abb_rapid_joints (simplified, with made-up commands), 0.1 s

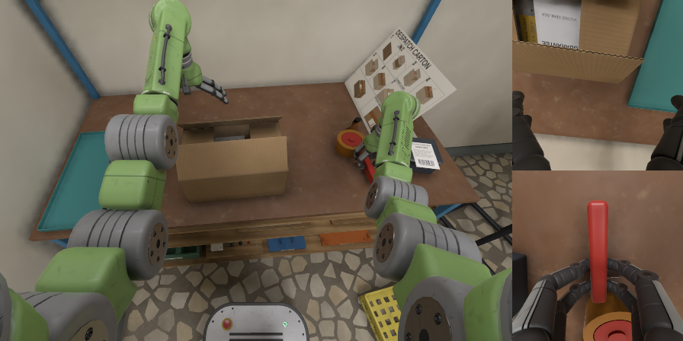R joints 21 50 -5 54 42 -123 -74, 626 -404 37, 0 0 -100, -9 100 0, 15, tips 18 -14 145, 18 17 146, -18 17 146, -18 -15 146. L joints 0 53 37 20 49 -135 -27, 703 196 234, 7 2 -100, -21 98 0, 126, tips 19 101 127, 18 -102 129, -18 -101 130, -18 102 129. Torso joints 654. Base. Head 0 55. Camera 108 -1 730, 57 0 -82, 0 -100 0
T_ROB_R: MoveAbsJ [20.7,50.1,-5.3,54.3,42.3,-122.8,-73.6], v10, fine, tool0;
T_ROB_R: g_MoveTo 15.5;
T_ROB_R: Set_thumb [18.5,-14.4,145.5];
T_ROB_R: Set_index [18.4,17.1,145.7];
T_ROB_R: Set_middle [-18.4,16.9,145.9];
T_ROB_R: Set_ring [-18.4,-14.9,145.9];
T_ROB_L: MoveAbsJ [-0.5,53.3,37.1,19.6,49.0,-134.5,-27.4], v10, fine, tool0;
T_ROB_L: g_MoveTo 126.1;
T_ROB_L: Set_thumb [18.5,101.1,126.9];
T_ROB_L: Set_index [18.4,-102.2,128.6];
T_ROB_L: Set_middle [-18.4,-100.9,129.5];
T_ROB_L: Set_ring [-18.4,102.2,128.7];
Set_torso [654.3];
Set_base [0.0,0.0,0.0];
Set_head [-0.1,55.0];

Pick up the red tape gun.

T_ROB_R: MoveAbsJ [20.7,49.2,-1.8,57.2,47.9,-131.6,-68.1], v200, fine, tool0;
T_ROB_R: g_MoveTo 0.6;
T_ROB_R: Set_thumb [18.5,7.4,134.6];
T_ROB_R: Set_index [18.4,-14.7,129.1];
T_ROB_R: Set_middle [-18.4,-14.8,129.2];
T_ROB_R: Set_ring [-18.4,16.4,128.4];
T_ROB_L: MoveAbsJ [-0.4,53.1,37.4,19.6,49.1,-134.7,-27.4], v20, fine, tool0;
T_ROB_L: Set_thumb [18.4,101.1,126.9];
T_ROB_L: Set_index [18.4,-102.2,128.3];
T_ROB_L: Set_middle [-18.4,-102.1,127.9];
T_ROB_L: Set_ring [-18.4,102.3,129.3];
Set_base [-0.1,-0.1,0.0];
